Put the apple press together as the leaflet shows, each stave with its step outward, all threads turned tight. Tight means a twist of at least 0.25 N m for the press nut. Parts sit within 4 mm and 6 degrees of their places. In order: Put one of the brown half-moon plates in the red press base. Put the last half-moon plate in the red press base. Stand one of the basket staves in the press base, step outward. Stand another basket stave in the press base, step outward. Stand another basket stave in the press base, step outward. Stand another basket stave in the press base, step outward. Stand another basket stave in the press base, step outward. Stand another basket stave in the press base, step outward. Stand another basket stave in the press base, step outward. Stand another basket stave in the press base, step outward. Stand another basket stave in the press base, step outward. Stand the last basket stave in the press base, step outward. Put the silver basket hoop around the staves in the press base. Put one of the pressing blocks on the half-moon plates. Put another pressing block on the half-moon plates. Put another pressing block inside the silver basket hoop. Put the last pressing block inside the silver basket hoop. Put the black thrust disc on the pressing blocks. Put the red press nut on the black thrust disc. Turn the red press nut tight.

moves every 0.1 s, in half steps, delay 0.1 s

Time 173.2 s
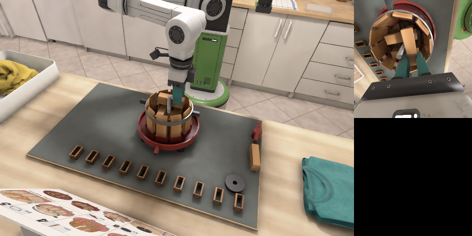C544 R506616394500600500529500596023e448556458

hold
hold
R500500500500502500500
R502502499
R502504499500502500500
R502506499
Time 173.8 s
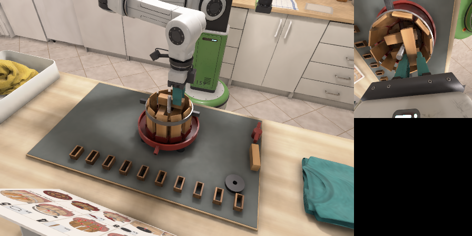C544 R506617394500600500530500595023e449556458

R500506500
R500508500
hold
R501502502
hold
hold
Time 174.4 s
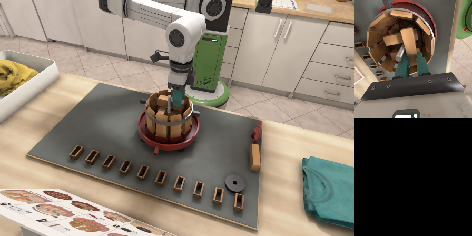C544 R506619394500600499531501595023e448557457

R500502500502500499510
R500502500502500499506
hold
hold
R501488502
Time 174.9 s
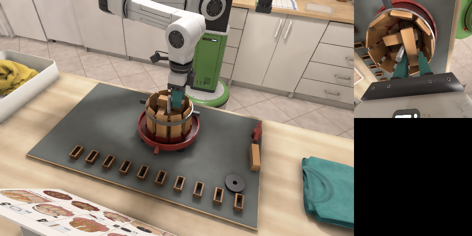C544 R506619394500600500531500595029e449557457

R501472502
R509450495498506501517
R526432484500518500500e519448473
R551446468500534500500
R577490451500550500500
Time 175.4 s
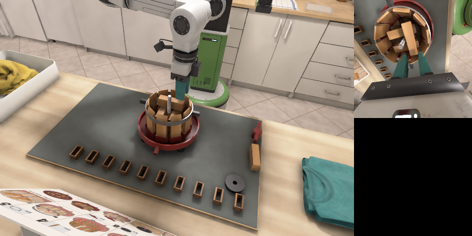C544 R510608391500600500539500592029e450551455

R593530443500560500500
R598546439500564500500e563510395
R596548440500564500500e567512402
R596550440500564500500e572516408
R596550440499564498500e574526414
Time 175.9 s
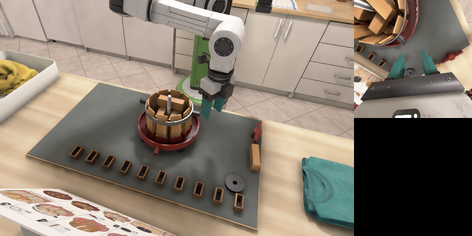C544 R534616376499600501581500559046e465549431

R595550439499564498500e579528420
R595550439499564498500e585530426
R595550439500564500500e591532431
R586546446500558500500
R571542456497548500500
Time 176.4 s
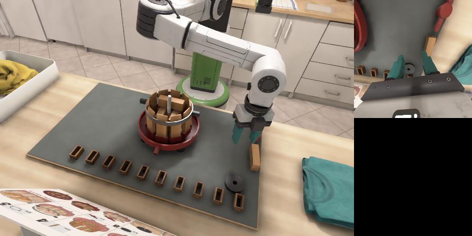C544 R562630359500600501600500500046e491558407

R550536469497534500500
R529526481499520498500
R512518490500510500500
R505512496
hold
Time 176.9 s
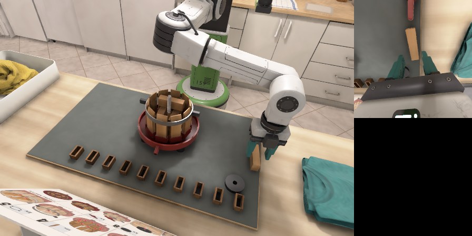C544 R569637355500600501598500482046e499563403

hold
hold
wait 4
R502510499500502500500
R502522496500504500500
R502532496500504500500e507514496
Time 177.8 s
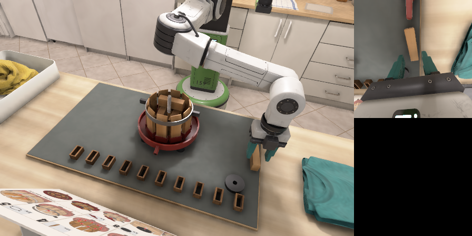C544 R569639354500600501598500481046e500564403

R502534499499502498488
R500528500
R500516500500500500460
R500506500498500501460
R500502500500500500460
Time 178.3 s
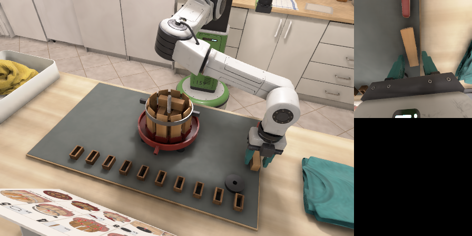C544 R569645354500600500598500480042e501568402

R500500500500500500463
R500498500
hold
R498496501
R497480503500498500500
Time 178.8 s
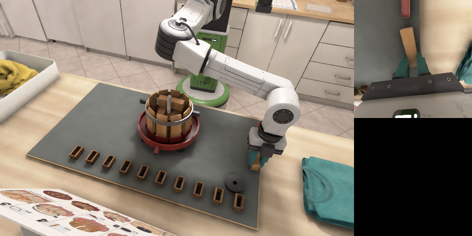C544 R569645354500600500598500480023e501568402

R491462505500494500500
R472438513500482500500e470456514
R448424522500468500500
R428420532500454500500
R414424538503446500500
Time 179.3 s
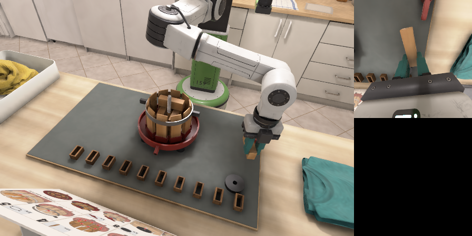C544 R562632357500600499600500497023e494560406

R408426540503442500500e421456558
R408428540500442500500e423456564
R407428542500442500500e427462569
R407430542501442502500e433468572
R407428542501440502500e440470574
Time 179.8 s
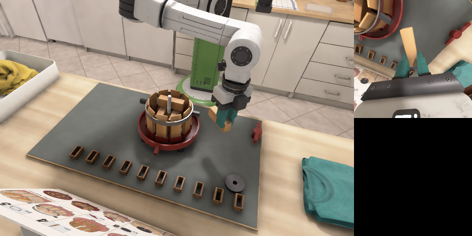C544 R538613368500600499588500547023e474549421

R408426540501440502500e444472576
R408426540502442499500e449478576
R407432539502442499500e452486577
R404452541501440502500e455502574
R410482539501442502500e459518569
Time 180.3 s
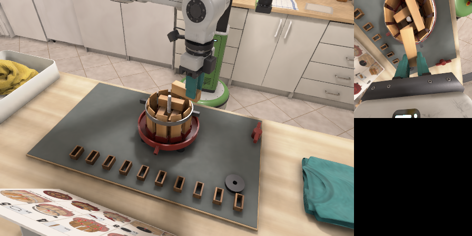C544 R513595378501600500552500586023e459543441

R441540526500462500500e468542545
R473588512500484500500e479560518
R494602502e487560503
R500588500e493550498
R501560502
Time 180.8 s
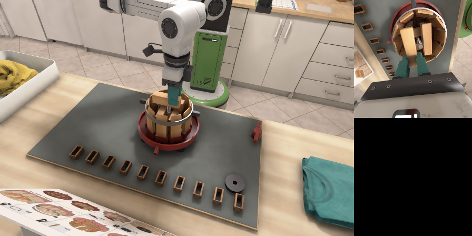C544 R503610383500600500530499595023e451554451

R501536502
R500518500500498500500
R500510500
R500504500500500500500
hold
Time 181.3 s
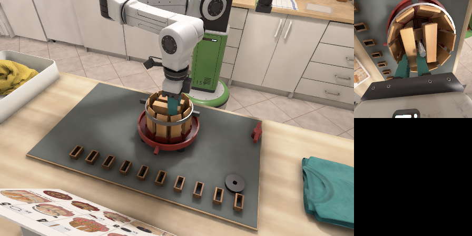C544 R503618383500600500530500595023e451560451

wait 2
R503502500
R503504500
R502506499
R500508500
R500508500
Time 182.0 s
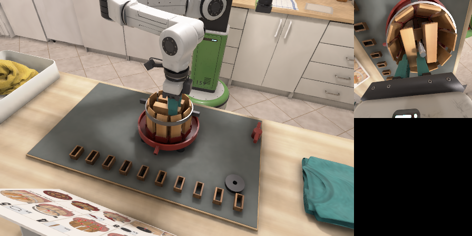C544 R503619383500600500530500595023e451561451

R500506500
hold
hold
R501500502500500500510
R501500502500500500506
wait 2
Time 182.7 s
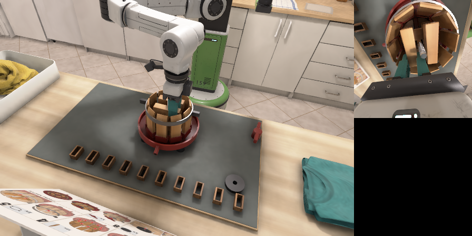C544 R503620383500600500530500595023e451562451

hold
R500500500
R500490500
R500472500
R502446496500502500540
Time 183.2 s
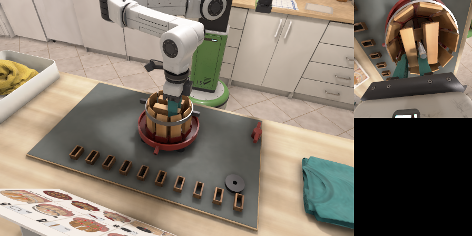C544 R503620383500600500530500595029e451561451

R508422491500506500540e509448492
R528434471500520500540e521450469
R556480445500542500540e538476434
R573526428500556500540e552504409
R576550426500558500533e556520408
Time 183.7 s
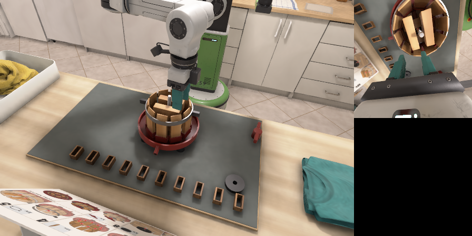C544 R509607376500600500545500589046e456552444

R573560425500558500500e560528413
R573564425500556500500e564528420
R575564427498556501500
R575562427497558500500
R573562425497558500500
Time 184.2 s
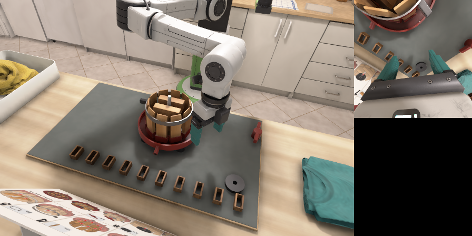C544 R529622357500600501583500555079e472559421

R573564425498556501500
R567560433500550500500e583534443
R554554447499542498500
R534542463497530500500
R519530479498516501500
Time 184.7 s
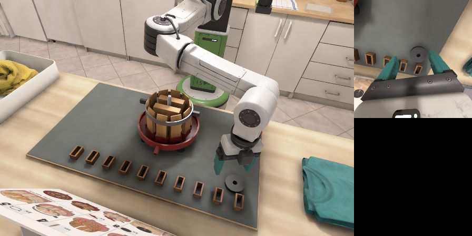C544 R547637339500600501599500511079e493568406

R509518489498508501500
R503512495
hold
hold
hold
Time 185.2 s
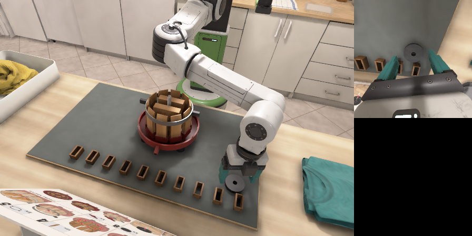C544 R549642336499600500600501503079e498572404

R502510499500496500500
R503520497500492500500
R504528499
R502528499499498498488
R502522499
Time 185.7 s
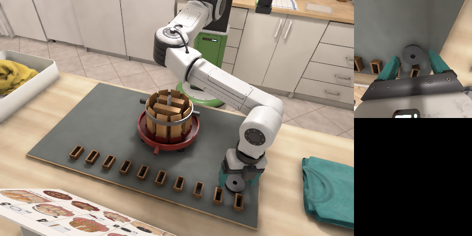C544 R550646336500600500600500507079e498574404

R500512500500500500460
R500504500500500500460
R500500500500500500460
R500500500500500500460
R501498502500500500460
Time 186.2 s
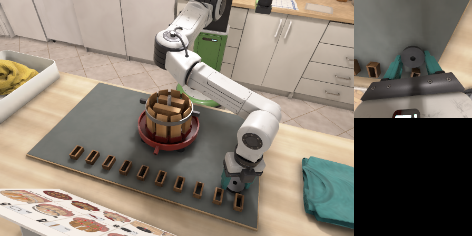C544 R550649336500600500600500507055e499576404

R500498500500500500490
R500496500500500500490
R500480500500500500490e500482497
R500456503500500500490
R491424511
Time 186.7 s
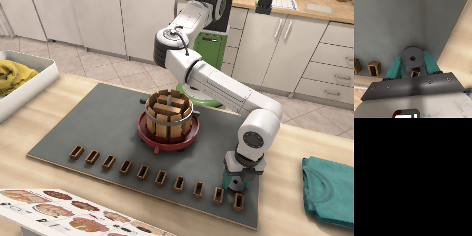C544 R550647336500600500600500507053e499575404

R478404524
R455406546500502500500
R436420567502504499500e416448549
R423434580502506499500e405448567
R421442587e407456576
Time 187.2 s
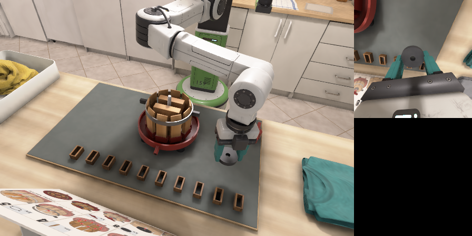C544 R539625347500600500600500505053e485563410

R418450589501504502500e415466579
R417446588501506502500e420466585
R419446587503506500500e427466590
R419446587502506499500e433468595
R420446588e440466603
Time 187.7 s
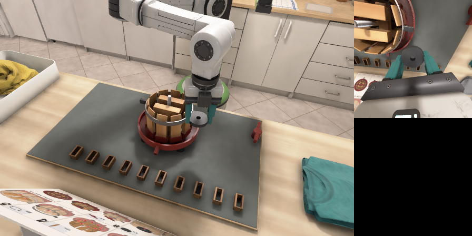C544 R518611369500600500600500500053e463553432

R421450587500504500500e448470603
R428466579501504502500e458482596
R437488566503504500500e466498581
R461508541e478508552
R483518520e489510525
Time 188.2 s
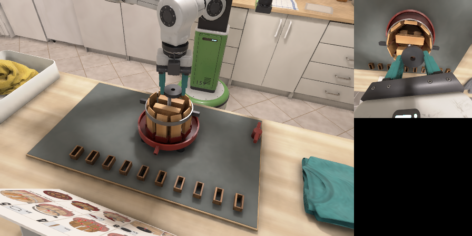C544 R500603389500600500600500497053e450548457

R495518507500502500500
R498510501
R500504500
hold
hold
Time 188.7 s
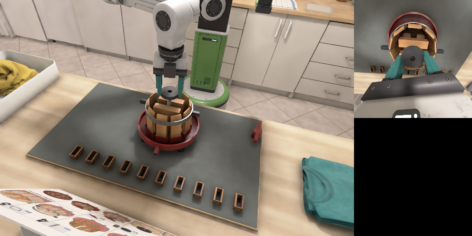C544 R499607390500600500600500496053e449550460

hold
R499498498
R499500496
R500504497
R502508499
R500508500
R500508500
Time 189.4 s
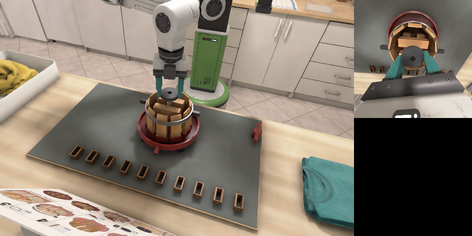C544 R499608389500600500600500496053e449551459

R500510500
R500510500
R500510500
R500508500
R500510500
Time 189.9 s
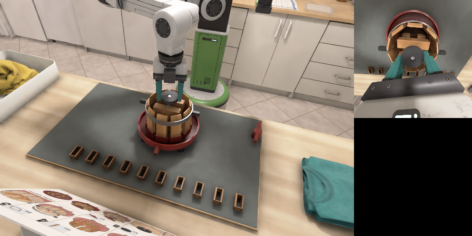C544 R499611389500600500600500496053e449553459

R500510500
R500510503
R500508503
R500508500
R502510499
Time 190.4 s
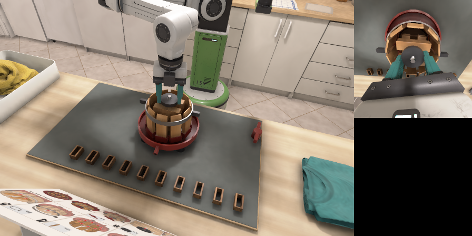C544 R499614390500600500600500496053e448555459

R500508500
hold
hold
R500500500500500500517
hold
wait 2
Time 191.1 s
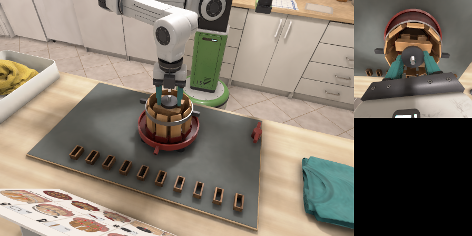C544 R499615389500600500600500496053e448556459

hold
hold
hold
hold
R501488502500500500484
R501470502
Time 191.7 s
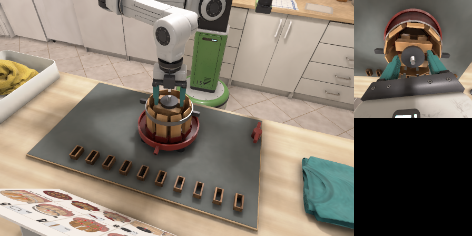C544 R499616389500600500600500496070e448556459

R516448500e508462494
R540432498500504500500e518448477
R571448498500508500500e525456458
R601494496500510500500e531482435
R618532495500512500500e538500418
